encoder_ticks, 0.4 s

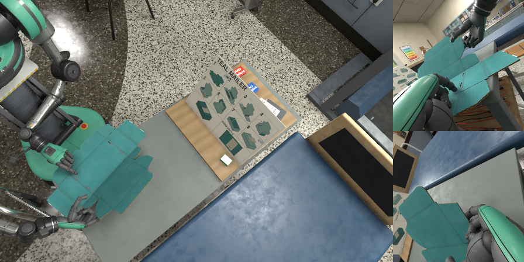R joints 53 47 -57 68 126 -40 34, 624 -179 99, 0 98 -18, 85 -9 -52, 43, tips 15 8 118, 15 87 119, 6 43 74, -10 40 67, -22 39 59. L joints 26 2 -80 89 -50 -80 91, 410 -132 -14, 54 -5 -84, -84 -8 -53, 56, tips 15 0 125, 14 -96 125, 6 -44 74, -10 -40 66, -21 -39 60. Torso joints 238. Base. Camera 912 -121 1141, -11 37 -92, 84 53 12
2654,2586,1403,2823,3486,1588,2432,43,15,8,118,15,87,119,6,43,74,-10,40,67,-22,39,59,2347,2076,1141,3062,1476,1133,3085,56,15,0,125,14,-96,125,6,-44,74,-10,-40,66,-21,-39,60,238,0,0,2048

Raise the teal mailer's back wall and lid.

2607,2596,1487,2816,3594,1390,2155,42,16,7,118,15,85,119,6,43,74,-10,40,67,-21,39,59,2345,2075,1144,3052,1492,1141,3083,40,15,0,125,17,-77,127,6,-44,74,-10,-40,66,-21,-39,60,239,0,0,2048
